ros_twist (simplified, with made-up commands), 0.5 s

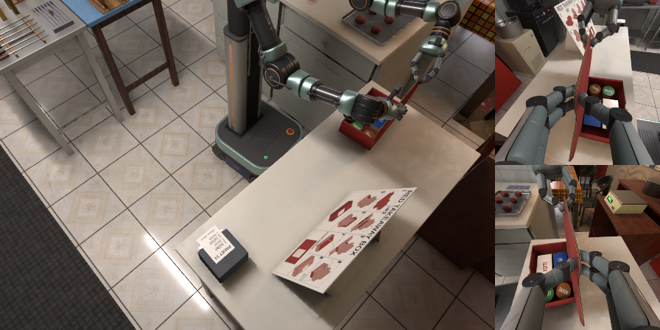R 629 -100 1083, 21 80 -56, 98 -18 10, 0, tips 0 -7 144, 12 6 146, -12 6 146. L 630 69 1083, 19 -81 -56, -98 -16 -10, 0, tips 0 7 144, 12 -6 146, -12 -6 146. Base. Camera 724 -1009 2024, -31 38 -87, 77 64 1

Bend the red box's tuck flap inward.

right_twist: {linear: {x: -0.030, y: 0.003, z: -0.006}, angular: {x: -0.12, y: -0.44, z: 0.30}}
right_gripper: {position: 0.000}
right_thumb: {thumb_x: 0.000, thumb_y: 0.000, thumb_z: 0.000}
right_index: {index_x: 0.000, index_y: 0.000, index_z: 0.000}
right_middle: {middle_x: 0.000, middle_y: 0.000, middle_z: 0.000}
left_twist: {linear: {x: -0.029, y: -0.003, z: -0.005}, angular: {x: 0.10, y: -0.43, z: -0.31}}
left_gripper: {position: 0.000}
left_thumb: {thumb_x: 0.000, thumb_y: 0.000, thumb_z: 0.000}
left_index: {index_x: 0.000, index_y: 0.000, index_z: 0.000}
left_middle: {middle_x: 0.000, middle_y: 0.000, middle_z: 0.000}
cmd_vel: {linear: {x: 0.000, y: 0.000}, angular: {z: 0.000}}
